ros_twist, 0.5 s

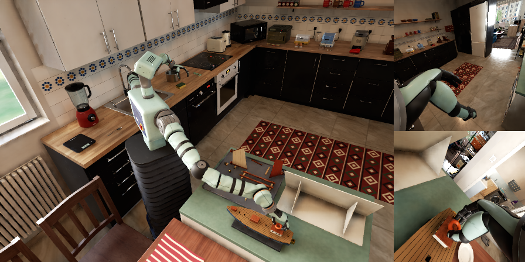R 272 -818 139, 1 -1 -100, 47 -88 2, 25, tips 14 20 105, 18 58 105, 4 57 105. L 402 401 437, 0 -57 -82, -100 0 0, 62, tips 13 -2 105, 20 -77 106, 5 -77 106. Base. Camera -304 -1223 1164, 35 73 -58, 88 -48 -7

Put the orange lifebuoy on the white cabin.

right_twist: {linear: {x: -0.001, y: 0.001, z: -0.020}, angular: {x: 0.00, y: 0.00, z: 0.00}}
right_gripper: {position: 0.010}
right_thumb: {thumb_x: 0.000, thumb_y: 0.000, thumb_z: 0.000}
right_index: {index_x: 0.000, index_y: 0.000, index_z: 0.000}
right_middle: {middle_x: 0.000, middle_y: 0.000, middle_z: 0.000}
left_twist: {linear: {x: 0.000, y: 0.000, z: 0.000}, angular: {x: 0.00, y: 0.00, z: 0.00}}
left_gripper: {position: 0.063}
left_thumb: {thumb_x: 0.000, thumb_y: 0.000, thumb_z: 0.000}
left_index: {index_x: 0.000, index_y: 0.000, index_z: 0.000}
left_middle: {middle_x: 0.000, middle_y: 0.000, middle_z: 0.000}
cmd_vel: {linear: {x: 0.000, y: 0.000}, angular: {z: 0.000}}
